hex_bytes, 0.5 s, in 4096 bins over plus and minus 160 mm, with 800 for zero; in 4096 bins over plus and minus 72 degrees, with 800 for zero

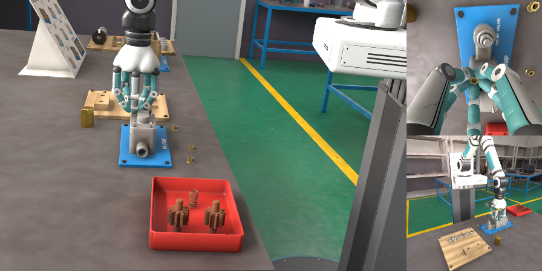R -132 350 1099, 0 100 0, 66 0 -75, 13, tips 0 -15 146, 14 -5 147, 9 12 147, -9 11 146, -13 -4 146. Camera 441, 3 35 94, 100 -9 0

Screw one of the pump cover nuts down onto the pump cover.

7FD80174F800800800E658007EE8028127FD8018008008007F580C8017E9801801
